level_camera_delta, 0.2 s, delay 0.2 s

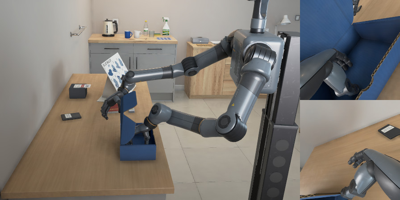R -184 607 1495, 12 52 -85, -94 34 7, 70, tips 13 5 123, 28 91 125, 6 91 124, -17 92 121. L -40 700 1299, -2 100 -4, 96 1 -27, 53, tips 17 -12 124, 27 -81 125, 6 -81 124, -16 -82 121. Base. Camera 1519, 1 34 94, 100 -3 0

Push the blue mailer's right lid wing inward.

R545501466489500501503t506497500i500500500m500500500r500500500 L501515498500500500485t503493500i500496500m500500500r500500500 B500500500
